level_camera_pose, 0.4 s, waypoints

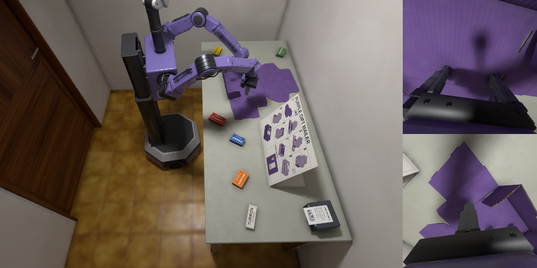R 274 1084 993, 0 100 0, -91 0 42, 0. L 281 1176 1216, 18 98 2, -12 0 99, 94. Base. Camera 1193, -1 85 53, 100 1 0
R568771498500600500409500542000 L570794554518598502488500599094 B500500500

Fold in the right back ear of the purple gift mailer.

R582772495500600500429499570000 L570798554517599502488500599094
